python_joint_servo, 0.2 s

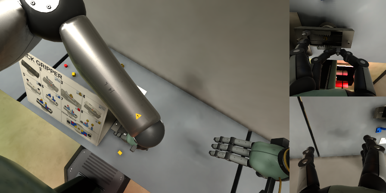R joints 153 65 -146 117 -84 22 40, 425 -419 1153, -1 0 -100, 0 100 0, 126, tips 0 -75 145, 23 74 147, 0 74 147, -23 74 147. L joints 103 -18 -117 99 -58 13 -67, 325 -130 951, -8 5 -100, -5 -100 -4, 6, tips 0 14 144, 23 -78 145, 0 -10 146, -23 -89 140. Torso joints 830. Base. Camera 274 -121 1582, 37 10 -93, 51 -85 11
right.servo_j([2.671, 1.139, -2.551, 2.033, -1.470, 0.380, 0.701])
right.gripper.move(0.126)
right.move_thumb(0.000, -0.075, 0.145)
right.move_index(0.023, 0.074, 0.147)
right.move_middle(0.000, 0.074, 0.147)
right.move_ring(-0.023, 0.074, 0.147)
left.servo_j([1.806, -0.313, -2.042, 1.721, -1.007, 0.236, -1.168])
left.gripper.move(0.006)
left.move_thumb(0.000, 0.014, 0.144)
left.move_index(0.023, -0.078, 0.145)
left.move_middle(0.000, -0.010, 0.146)
left.move_ring(-0.023, -0.089, 0.140)
torso.move(0.830)
base.move(0.000, 0.000, 0.000)

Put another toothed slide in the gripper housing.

right.servo_j([2.671, 1.139, -2.550, 2.035, -1.470, 0.380, 0.703])
left.servo_j([1.777, -0.331, -2.041, 1.682, -1.049, 0.238, -1.209])
left.gripper.move(0.000)
left.move_thumb(0.000, -0.003, 0.136)
left.move_middle(0.000, 0.016, 0.131)
left.move_ring(-0.023, -0.090, 0.140)
